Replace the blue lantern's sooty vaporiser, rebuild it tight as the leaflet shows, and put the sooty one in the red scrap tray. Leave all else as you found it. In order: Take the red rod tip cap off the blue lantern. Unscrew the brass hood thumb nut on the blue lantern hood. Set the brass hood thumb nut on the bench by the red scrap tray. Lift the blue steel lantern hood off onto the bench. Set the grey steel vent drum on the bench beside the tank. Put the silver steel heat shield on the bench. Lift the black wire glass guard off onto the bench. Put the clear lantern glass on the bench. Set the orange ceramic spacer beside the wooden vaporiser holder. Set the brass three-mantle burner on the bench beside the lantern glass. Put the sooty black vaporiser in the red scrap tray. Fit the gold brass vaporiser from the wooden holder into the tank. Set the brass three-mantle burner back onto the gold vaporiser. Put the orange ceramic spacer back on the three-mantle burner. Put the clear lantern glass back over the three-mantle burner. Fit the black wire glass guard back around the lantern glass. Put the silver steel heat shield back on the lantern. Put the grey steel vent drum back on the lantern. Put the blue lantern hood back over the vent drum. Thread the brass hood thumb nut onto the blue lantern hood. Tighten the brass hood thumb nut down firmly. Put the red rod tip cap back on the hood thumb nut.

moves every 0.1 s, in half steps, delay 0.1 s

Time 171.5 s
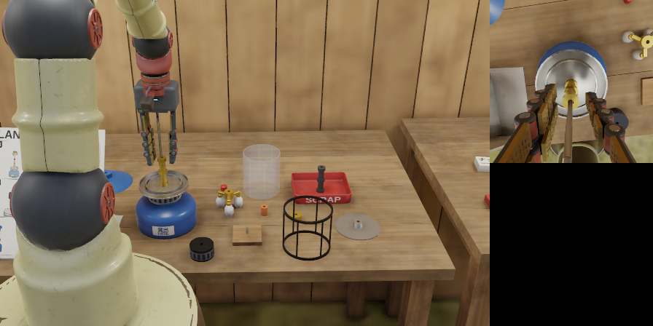C529 R450658551499600500600501493036e446517473

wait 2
R501476497
R501450497
R501420497
R501402496
R501390497
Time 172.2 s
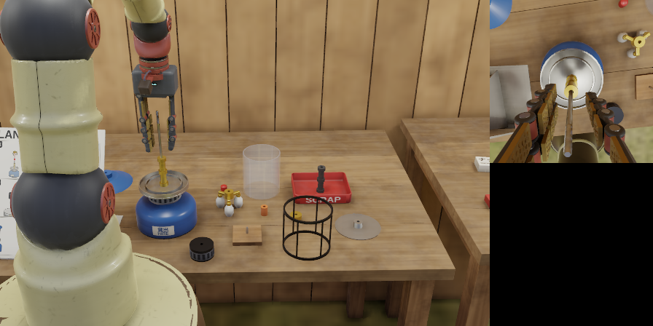C529 R450646551499600501600501493036e445513468

R504390499
R516398503
R531412510499500498503
R563450522
R589492530
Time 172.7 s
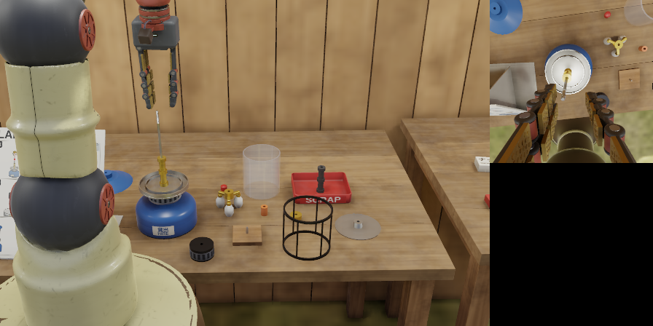C529 R454621552499600501600501493036e445504457

R600528533
R596546532
R581564525
R566578519
R551590514
